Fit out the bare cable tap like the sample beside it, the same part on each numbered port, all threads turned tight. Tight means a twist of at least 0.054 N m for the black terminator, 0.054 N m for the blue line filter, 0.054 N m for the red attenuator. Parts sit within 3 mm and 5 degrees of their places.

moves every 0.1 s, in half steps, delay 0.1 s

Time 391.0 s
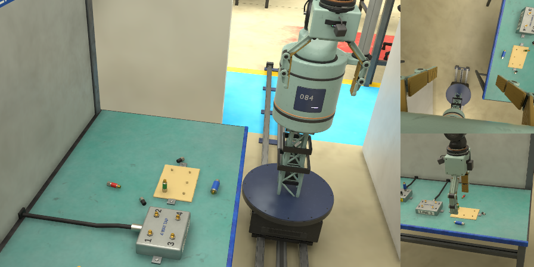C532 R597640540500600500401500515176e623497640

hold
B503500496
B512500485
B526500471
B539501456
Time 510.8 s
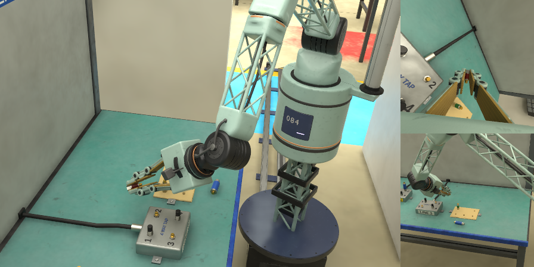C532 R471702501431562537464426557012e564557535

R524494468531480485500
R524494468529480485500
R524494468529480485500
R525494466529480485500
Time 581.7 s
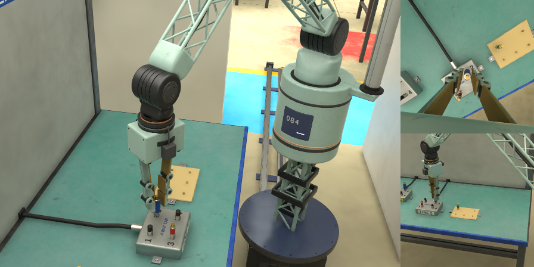C532 R486700485500600500565500576028e545543557

R500500500500416500500
R500500500500416500500
R500500500500416500500
R500500500500416500500
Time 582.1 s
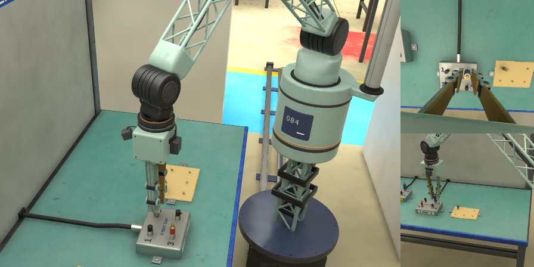C532 R486700485500600500510500600028e545543557

R500500500500416500500
R500500500500416500500
R500500500500416500500
R500500500502416501500
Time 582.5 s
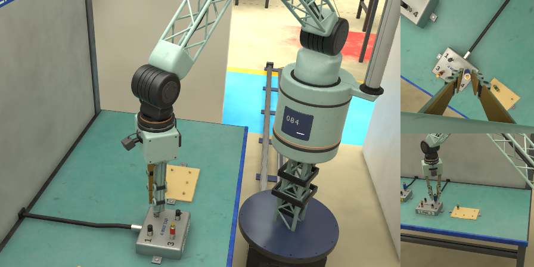C532 R486700485500600500451500587028e545544557

R500500500502416501500
R500500500500416500500
R500500500500416500500
R500500500500416500500
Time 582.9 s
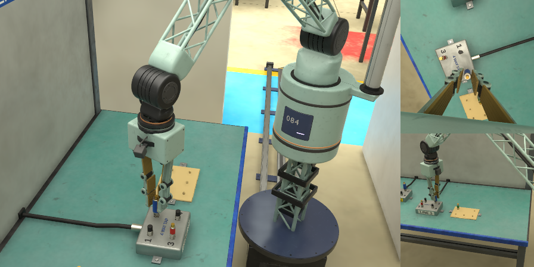C532 R486700485500600500410500543028e545544557

R500500500500416500500
R500500500500416500500
R500500500500416500500
R500500500500416500500
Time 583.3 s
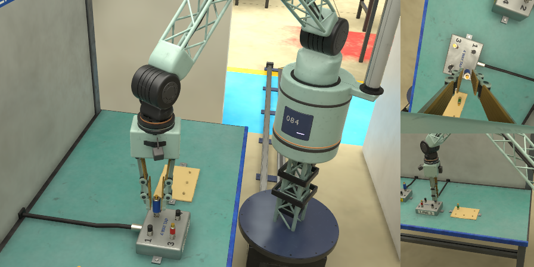C532 R486700485500600500401500484028e545544557

R500500500500416500500
R500500500500416500500
R500500500500416500500
R500500500500416500500
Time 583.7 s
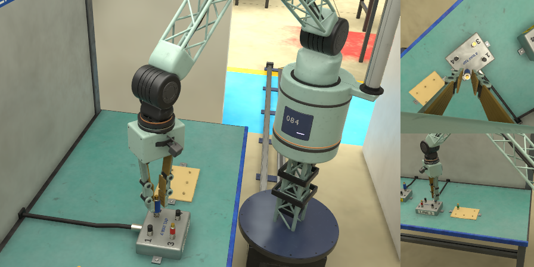C532 R486700485500600500428500430028e545544557

R500500500500416500500
R500500500500416500500
R500500500500416500500
R500500500500416500500
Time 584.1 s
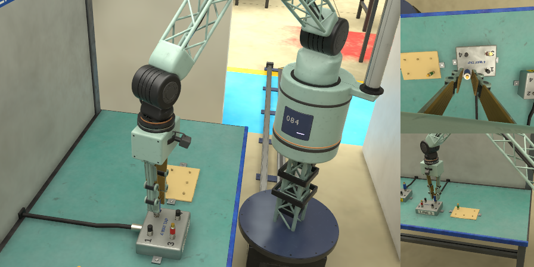C532 R486700485500600500481500402028e545544557

R500500500500416500500
R500500500500416500500
R500500500500416500500
R500500500500426500500
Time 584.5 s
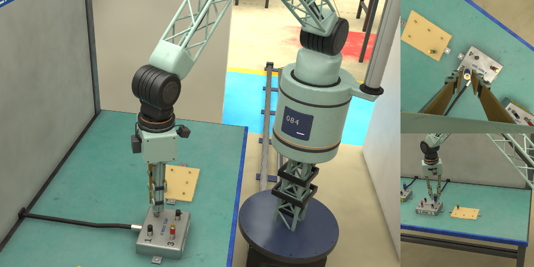C532 R486700485500600500541500409028e545544557

R500500500500458500500
R500500500500486500500
hold
hold
